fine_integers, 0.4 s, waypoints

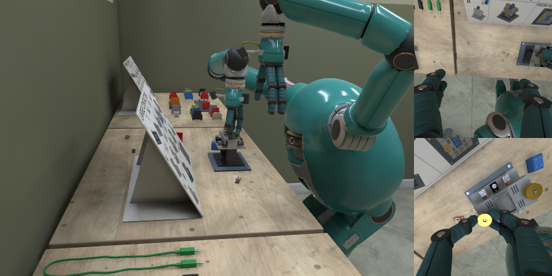R 403 94 122, 0 -1 -100, -49 -87 1, 18, tips 0 -17 146, 12 18 147, -12 18 147. L 375 315 275, 0 0 -100, 0 -100 0, 126, tips 0 75 145, 12 -74 147, -12 -74 147. Base. Camera 639 1083 443, -15 -94 -32, -99 14 3
40295,9374,12224,30275,-7961,48,1785,0,-1704,14553,1151,1787,14702,-1152,1795,14725,37459,31501,27502,-31393,-19,-11,12610,0,7515,14544,1152,-7407,14654,-1152,-7407,14654,0,0,0

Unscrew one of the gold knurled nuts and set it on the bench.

40239,9412,12171,27392,-15272,97,2420,0,-2004,14553,1152,2087,14702,-1152,2095,14725,37441,31543,27491,-31427,-20,-25,12610,0,7515,14544,1151,-7407,14654,-1151,-7407,14654,-4,-8,7
